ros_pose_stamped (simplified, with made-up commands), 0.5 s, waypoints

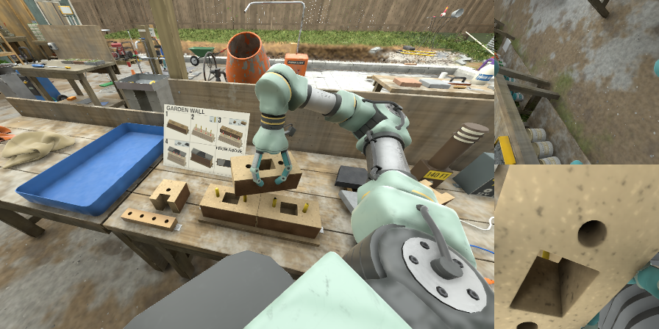R 360 -289 1022, -12 11 -99, -92 37 16, 92, tips 0 -81 145, 23 33 144, -26 32 146. L 375 568 1167, 67 47 -57, 37 -88 -29, 142, tips 0 82 146, 71 -41 147, -71 -41 147. Base. Head -33 41. Camera 98 -49 1371, 63 -41 -66, -55 -84 0
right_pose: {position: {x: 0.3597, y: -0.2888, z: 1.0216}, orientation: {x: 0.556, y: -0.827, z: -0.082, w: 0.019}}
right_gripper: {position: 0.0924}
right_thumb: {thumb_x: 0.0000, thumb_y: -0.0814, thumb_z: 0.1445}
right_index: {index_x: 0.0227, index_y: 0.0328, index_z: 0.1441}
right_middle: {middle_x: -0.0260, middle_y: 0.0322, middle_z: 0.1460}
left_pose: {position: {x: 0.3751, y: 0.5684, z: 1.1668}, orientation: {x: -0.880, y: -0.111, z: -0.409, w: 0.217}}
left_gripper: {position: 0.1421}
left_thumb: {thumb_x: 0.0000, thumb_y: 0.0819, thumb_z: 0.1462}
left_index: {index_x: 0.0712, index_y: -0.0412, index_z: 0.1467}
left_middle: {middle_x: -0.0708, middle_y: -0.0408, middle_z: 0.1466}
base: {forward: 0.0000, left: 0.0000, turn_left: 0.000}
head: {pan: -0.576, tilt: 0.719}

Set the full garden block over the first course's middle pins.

right_pose: {position: {x: 0.3413, y: -0.2529, z: 1.0313}, orientation: {x: 0.385, y: -0.917, z: -0.094, w: 0.034}}
right_gripper: {position: 0.0772}
right_thumb: {thumb_x: 0.0000, thumb_y: -0.0395, thumb_z: 0.1505}
right_index: {index_x: 0.0070, index_y: 0.0038, index_z: 0.1353}
right_middle: {middle_x: -0.0123, middle_y: 0.0068, middle_z: 0.1400}
left_pose: {position: {x: 0.3743, y: 0.5689, z: 1.1668}, orientation: {x: -0.879, y: -0.111, z: -0.410, w: 0.216}}
left_thumb: {thumb_x: 0.0000, thumb_y: 0.0827, thumb_z: 0.1461}
left_index: {index_x: 0.0705, index_y: -0.0407, index_z: 0.1466}
left_middle: {middle_x: -0.0707, middle_y: -0.0407, middle_z: 0.1467}
base: {forward: 0.0001, left: 0.0001, turn_left: 0.000}
head: {pan: -0.575, tilt: 0.719}
